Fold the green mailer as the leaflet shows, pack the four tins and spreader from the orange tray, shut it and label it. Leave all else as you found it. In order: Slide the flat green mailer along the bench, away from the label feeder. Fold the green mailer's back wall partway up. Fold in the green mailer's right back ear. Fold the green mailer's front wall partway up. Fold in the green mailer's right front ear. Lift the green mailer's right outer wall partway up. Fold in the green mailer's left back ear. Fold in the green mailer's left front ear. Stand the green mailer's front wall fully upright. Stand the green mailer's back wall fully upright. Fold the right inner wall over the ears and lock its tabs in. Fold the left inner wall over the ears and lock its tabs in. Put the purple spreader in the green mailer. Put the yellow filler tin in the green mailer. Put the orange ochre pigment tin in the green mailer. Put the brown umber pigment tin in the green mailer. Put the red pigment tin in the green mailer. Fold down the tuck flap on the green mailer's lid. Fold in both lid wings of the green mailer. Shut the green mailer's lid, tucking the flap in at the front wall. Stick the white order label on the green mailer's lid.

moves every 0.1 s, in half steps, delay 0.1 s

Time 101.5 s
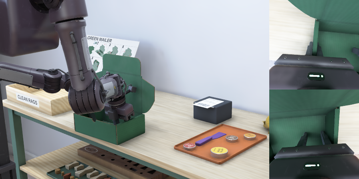C516 R484657654515597518575500434047e463590557 L451656686530589535575500434010e348585661

hold
R501504496499500501500 L506502503501500496506
R501482496500502500500 L504492501
R500446494507502493500 L504490501503500497500
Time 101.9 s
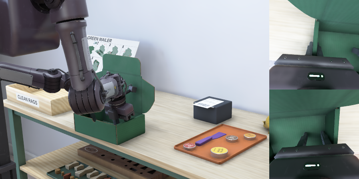C516 R484657654515597517575500434047e463590556 L451655686531589534575500433010e348585661

R494414491516500485500
R490406484519500479500
R497410480519500479500 L501496496
R523430469514500483500 L525498503500502500500
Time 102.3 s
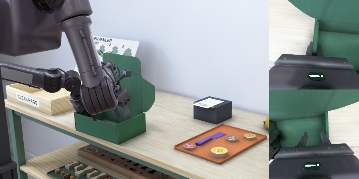C516 R483639652527592528575498434047e471586548 L451654686531588535575500434009e347584662

R550452457509502486500 L548500509
R567474448504504490500 L556500509499504499500
R574486444503504492500e488478439 L555500508499506499500
R571490441502502493500e478480443 L554498506
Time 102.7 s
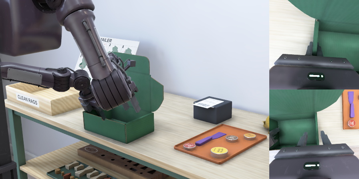C516 R495630642535588532573496432047e481579536 L462654688532588534573500432009e355586662

R573490443501502493500e472484452 L549498508500504497521
R574492442500502492500e469488457 L530500505
R569494447500504492500 L507500502500500500500
R540494469
